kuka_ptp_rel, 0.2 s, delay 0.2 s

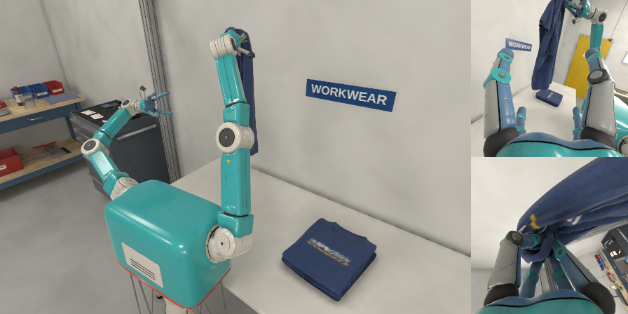R joints 157 26 -86 21 -74 57 89, 476 4 877, 90 44 -1, -42 85 -33, 7, tips 0 -19 120, 10 0 129, 0 2 126, -6 0 122. L joints 62 98 -34 76 11 75 -98, 424 402 579, 22 -96 17, -55 2 84, 126, tips 0 73 123, 73 0 123, 0 -73 123, -73 0 123. Torso joints 409. Base. Camera -490 -671 1014, 71 51 -48, 56 -83 -4

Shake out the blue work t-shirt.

R: PTP_REL {A1 0.00, A2 -0.04, A3 0.01, A4 -0.06, A5 0.01, A6 0.01, A7 -0.03}
R: GRIP(0.0)
L: PTP_REL {A1 -0.11, A2 0.21, A3 0.08, A4 0.29, A5 0.17, A6 -0.16, A7 -0.02}
